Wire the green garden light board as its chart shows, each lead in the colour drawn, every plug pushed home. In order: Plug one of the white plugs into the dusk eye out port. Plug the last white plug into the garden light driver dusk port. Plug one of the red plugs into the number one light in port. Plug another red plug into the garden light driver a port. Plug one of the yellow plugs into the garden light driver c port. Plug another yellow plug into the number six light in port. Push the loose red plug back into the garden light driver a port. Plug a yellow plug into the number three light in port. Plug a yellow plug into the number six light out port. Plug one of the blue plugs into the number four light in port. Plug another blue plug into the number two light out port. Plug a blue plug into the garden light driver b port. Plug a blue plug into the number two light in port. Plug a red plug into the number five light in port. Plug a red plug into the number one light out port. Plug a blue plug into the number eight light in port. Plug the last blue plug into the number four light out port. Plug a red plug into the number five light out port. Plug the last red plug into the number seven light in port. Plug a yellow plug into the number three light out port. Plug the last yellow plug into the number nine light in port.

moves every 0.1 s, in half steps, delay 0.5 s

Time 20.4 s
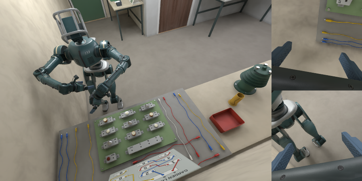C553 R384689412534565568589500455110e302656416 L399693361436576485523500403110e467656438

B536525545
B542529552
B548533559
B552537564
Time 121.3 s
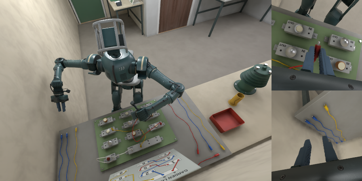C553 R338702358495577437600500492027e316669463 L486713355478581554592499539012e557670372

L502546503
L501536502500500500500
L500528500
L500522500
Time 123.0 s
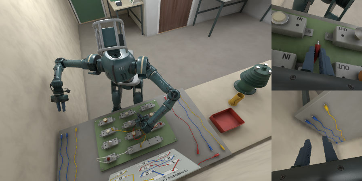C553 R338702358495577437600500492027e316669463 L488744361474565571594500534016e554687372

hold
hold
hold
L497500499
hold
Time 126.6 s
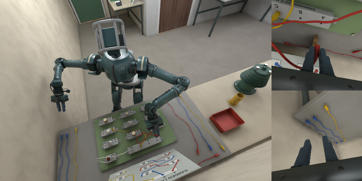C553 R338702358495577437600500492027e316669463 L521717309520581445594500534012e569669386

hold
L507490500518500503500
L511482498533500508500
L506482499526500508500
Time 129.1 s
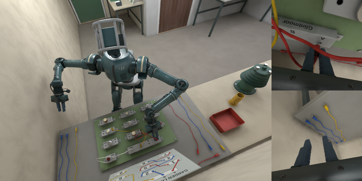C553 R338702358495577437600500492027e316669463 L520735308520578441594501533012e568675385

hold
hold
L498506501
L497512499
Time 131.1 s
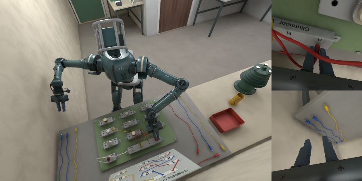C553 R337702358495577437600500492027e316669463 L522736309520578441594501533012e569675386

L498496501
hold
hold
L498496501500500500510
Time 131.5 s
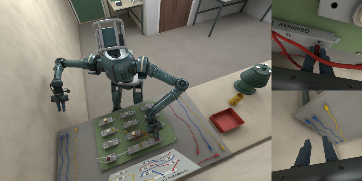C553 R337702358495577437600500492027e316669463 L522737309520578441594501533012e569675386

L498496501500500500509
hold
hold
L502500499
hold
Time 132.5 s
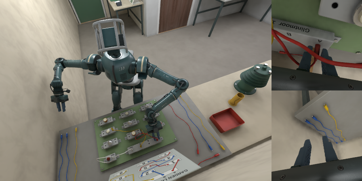C553 R338702358495577437600500492027e316669463 L521736309520578441594501533021e569675386

R545498474502442557500 L494466518
R540500478505442558500 L494438518
R537500480505442558500 L493408516502500503509
R534498479505442558500 L487390517510496517500
R531498481506442560500 L473392521520492532500
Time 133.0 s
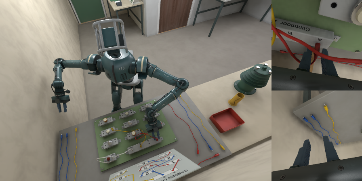C553 R342702355493577436599515507030e316668459 L521734310520578441594501533021e569675386

R531500481507444561500e506480456 L444412520529488543500e488466481
R531500481509444560500 L416436516535486549500
R532498480509444560500 L395464513540484550500
R531500481512444561500 L389488510545482550500
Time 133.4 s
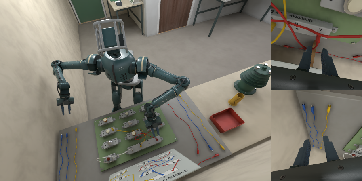C553 R350702350488575435573551545030e315665449 L520722314519578441594502533026e571672389

R532500483512446561500 L389502510548482548500
R532498480512446561500 L390506509550482547500
R534498479514446562500e520472448 L389508510552482543500
R534500479514448562500e525470445 L390506509555482539500e441516450
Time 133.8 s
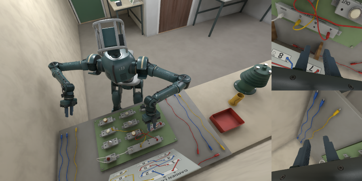C553 R357702346484572433522569569030e316662440 L509703318499590457588521542030e569665386

R539500479514448562500e527468445 L389504510557484535500e435518451
R540498478516448561500e534466444 L389502510555486532500
R545498474517452558500 L390502509552488527500
R545498474515458552500 L395502506546490521500
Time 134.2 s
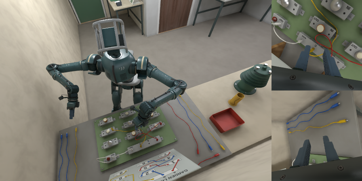C553 R364701342479570431464559572030e319658430 L486702320470594487572531562030e559666374

R530500484510474531500 L408504503537494515500
R510500494503490512500 L422502503528496511500
L453500503514498508500
hold
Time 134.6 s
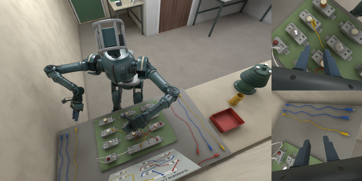C553 R372701338475567430419525554030e325652418 L462703322446582519557519580030e545670364

hold
L502500499
hold
hold
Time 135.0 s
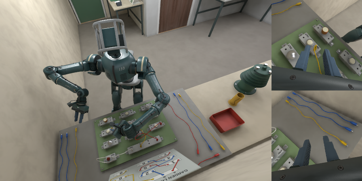C553 R378701334472566430407500537030e331647410 L445703323437568536551502586030e530676357

hold
R497500499
hold
hold
hold
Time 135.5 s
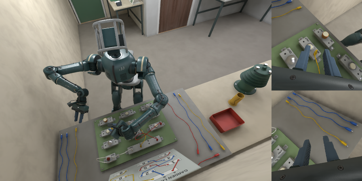C553 R378701334472566430407500537030e330647410 L440703323435565538551500586030e528676356

B500499499
B502498492
B506494479
B511489464
B515485451
B517482439
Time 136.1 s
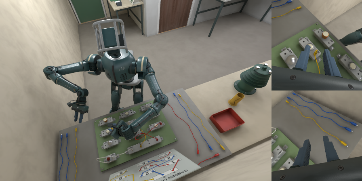C553 R377701334472566430407500537030e330648411 L441703323435565538551500586030e528676356

B519479431
B520477425
B521476424
B521477426
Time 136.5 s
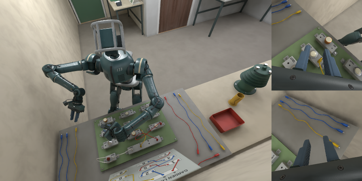C553 R366701337467566432410500544030e325648415 L428703322437565543557501582030e520676351

B519479431
B517482438
B514485449
B511489462
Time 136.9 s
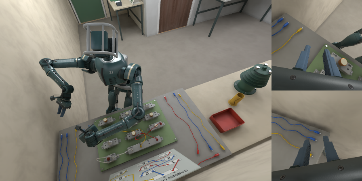C553 R338701349456566439419500559030e311648435 L396703323446565553570500571030e489676333

B506493477
hold
hold
hold
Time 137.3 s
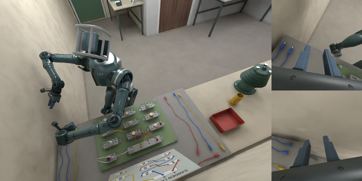C553 R306701370443566450434500575030e299648458 L357703332459565564585500553030e454676322

hold
hold
hold
hold
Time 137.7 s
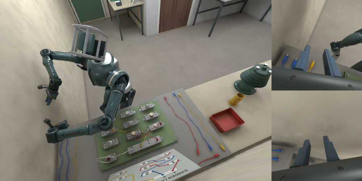C553 R298701377441566454439500579030e296648467 L347703336463566566587500549030e440676320

L501534502500502500500
L502570503
L504600502500504500500
L504608502500506500500
L503608505500506500500
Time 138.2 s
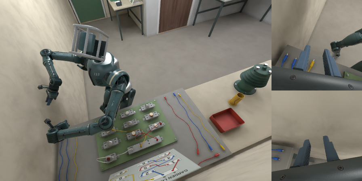C553 R299701377440566454439500579030e297648467 L348703336463565566587500549030e440676320

L503602505500506500500e488536512
L504590502e488532512
L504574502
L501542502
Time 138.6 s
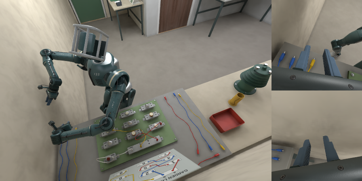C553 R299701377440566454439500579030e297648467 L348715336464565566588501547030e440682321

L500514500
hold
hold
hold
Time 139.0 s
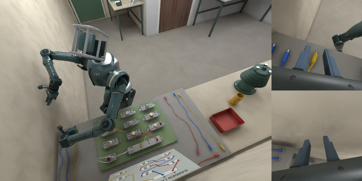C553 R299701377440566454439500579030e297647467 L349735337467565568590500544030e438691324

hold
L502498499
hold
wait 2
L501508497500502500500
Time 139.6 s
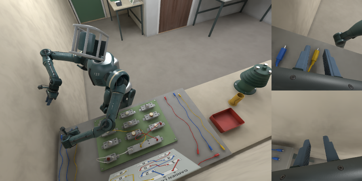C553 R299701377440566454439500579030e297647467 L349742337467566568590500544030e438694325

L502516496500504500500
L501524497
L499526498500502500500
L500524500
L500518500
hold
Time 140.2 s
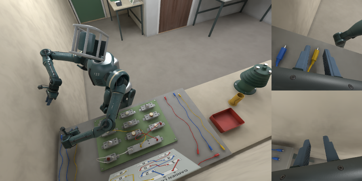C553 R299701377440566454439500579030e297647467 L349742337467566568590501543030e438694325

L500504500
hold
hold
L500504500499500498469
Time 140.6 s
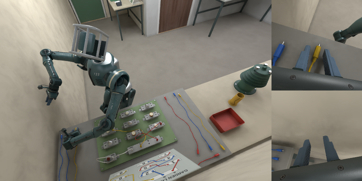C553 R299701377440566454439500579030e297647467 L349747337468565569591500542030e436696326

hold
hold
hold
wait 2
L500484500498500501500
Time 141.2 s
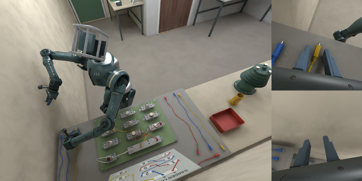C553 R299701377440566454439500579030e296647467 L350748337469565569591500542028e435696326

L500450500496502505500
L498422501483508515500
L498420504467516530500e545456474
L496432509454524543500e552462477
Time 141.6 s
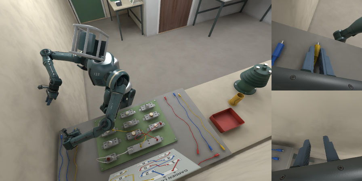C553 R299701377440566454439500579030e296647467 L349748337469566569591500542012e435696326

L497444514447528544500e548466482
L496452517444530542500e537468487
L494456518440532537500
L497458518440532532500
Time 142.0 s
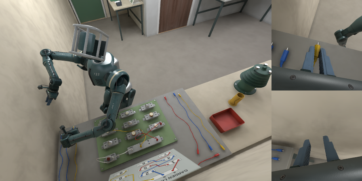C553 R299701377440566454439500579030e297647467 L349737337466569564592510538012e439693324

L497460518438534529500
L497462518438534524500
L495462519434534519500
L496462521434534515500e491456496
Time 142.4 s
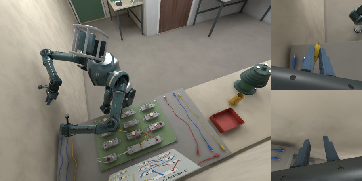C553 R299701377440566454439500579030e297648467 L348726339454578543588547507012e448685320

L498460523432534511500
L499458524433534506500
L498454527433532501500
L499452529436530499500
